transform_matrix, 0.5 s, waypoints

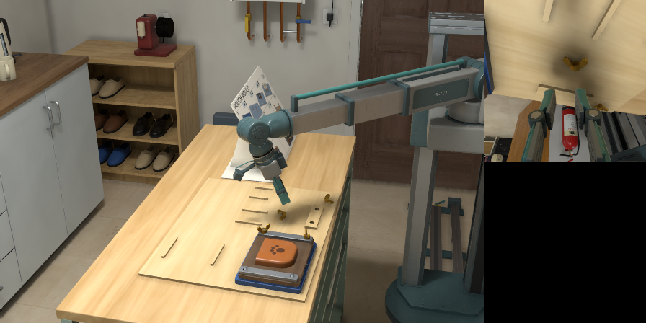R 539 -528 90, -15 35 -92, -94 -35 2, 25. Base. Camera 2163 -218 996, -87 -23 -43, -25 97 -2
matrix: 0.318 -0.936 -0.152 0.539 -0.868 -0.352 0.350 -0.528 -0.381 0.020 -0.924 0.090; gripper: 0.025
base: 0.000 0.000 0.000

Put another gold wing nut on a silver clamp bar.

matrix: 0.372 -0.913 -0.170 0.522 -0.827 -0.409 0.385 -0.540 -0.421 -0.003 -0.907 0.060
